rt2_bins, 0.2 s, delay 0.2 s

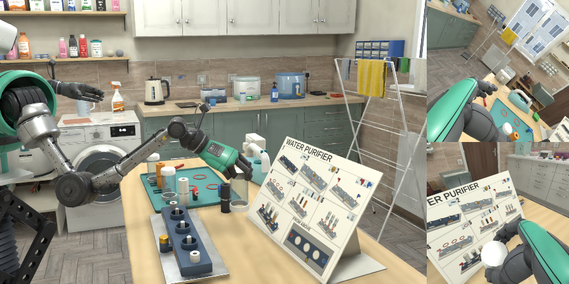R 329 -750 209, 62 -4 -78, -6 -100 0, 48, tips 15 15 124, 24 78 126, 6 79 125, -10 42 56, -22 42 51. L 495 95 366, 1 -96 -27, -100 -4 8, 96, tips 15 12 123, 21 -106 124, 4 -106 125, -13 -107 122, -28 -104 102. Base. Camera -580 -1316 570, 79 56 -24, 58 -82 -2

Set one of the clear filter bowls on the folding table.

0 122 118 116 127 128 123 165 128 128 128 128 128 128 128 128 128 128 128 128 128 128 128 128 128 128 128 128 128 0 128 128 128 128 128 128 128 128 128 128 128 128 128 128 128 128 128 128
